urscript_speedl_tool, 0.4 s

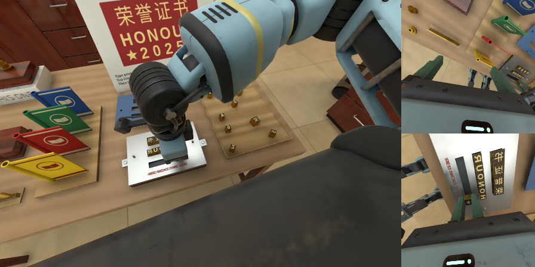R -63 372 171, -1 100 1, -28 -1 96, 15. L -437 194 105, 0 100 0, 85 0 53, 110. Base. Head -20 58. Camera 427, 0 85 53, 100 0 0

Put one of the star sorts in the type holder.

speedl(in_tool([0.001, -0.001, 0.008, 0.00, 0.00, 0.00]), a=5) # right
rq_move(231) # right
speedl(in_tool([0.000, 0.000, 0.000, 0.00, 0.00, 0.00]), a=5) # left
rq_move(0) # left
set_base([0.000, 0.000, 0.000])
set_head([0.00, 0.00])
